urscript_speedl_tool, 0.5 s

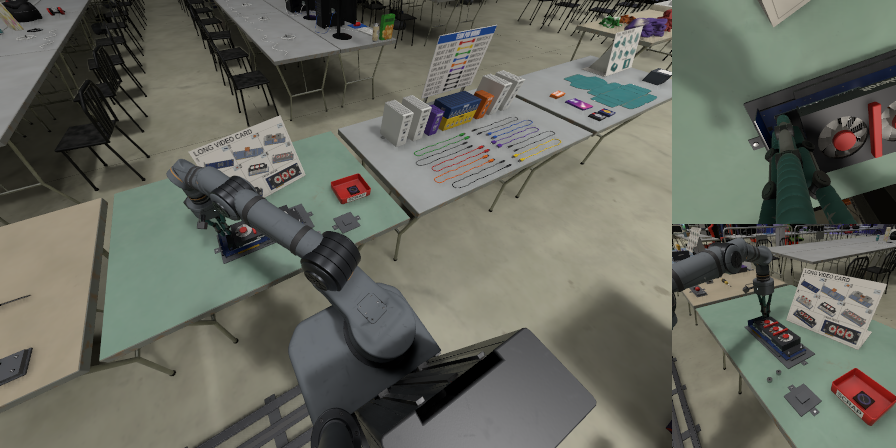R -447 745 513, 0 100 0, 63 0 78, 11. Base. Camera 799, 0 80 59, 100 0 0

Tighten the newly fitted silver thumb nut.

speedl(in_tool([0.000, 0.001, 0.000, 0.00, 0.00, 2.24]), a=5)
rq_move(234)
set_base([0.000, 0.000, 0.000])
